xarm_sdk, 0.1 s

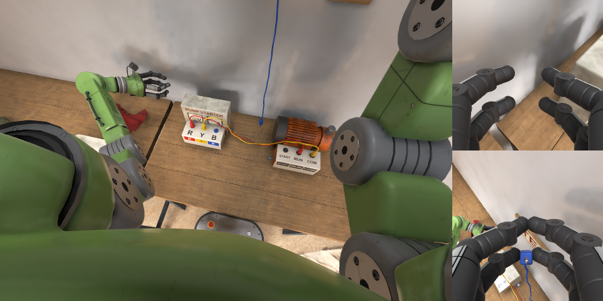R 594 7 809, 48 68 -56, 81 -58 0, 0, tips 19 -5 146, 18 8 146, -18 11 146, -18 -15 146. L 607 401 186, 60 -67 -44, -74 -67 0, 26, tips 18 21 146, 18 -21 147, -18 -21 147, -18 21 147. Base. Camera 94 15 770, 42 9 -90, 22 -98 0
right.set_servo_cartesian([593.9, 7.3, 808.8, 179.9, -56.2, 54.7])
right.set_gripper_position(0)
right.move_thumb(18.7, -5.4, 146.4)
right.move_index(18.4, 7.5, 146.1)
right.move_middle(-18.4, 10.9, 145.8)
right.move_ring(-18.4, -15.1, 146.2)
left.set_servo_cartesian([607.4, 400.8, 185.9, -179.8, -64.0, -48.1])
left.set_gripper_position(176)
left.move_thumb(18.3, 21.0, 146.4)
left.move_index(18.4, -21.1, 146.6)
left.move_middle(-18.4, -20.9, 146.7)
left.move_ring(-18.4, 20.6, 146.6)
base.move(0.0, 0.0, 0.0)

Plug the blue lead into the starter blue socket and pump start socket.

right.set_servo_cartesian([595.1, 7.9, 808.4, 180.0, -56.2, 54.6])
right.set_gripper_position(1)
right.move_thumb(18.7, -2.6, 144.9)
right.move_index(18.4, 4.4, 144.9)
right.move_middle(-18.4, 7.4, 144.4)
right.move_ring(-18.4, -10.8, 144.7)
left.set_servo_cartesian([607.8, 400.5, 185.9, -179.8, -63.9, -48.1])
left.move_index(18.4, -20.9, 146.5)
left.move_middle(-18.4, -21.3, 146.7)
left.move_ring(-18.4, 20.5, 146.6)
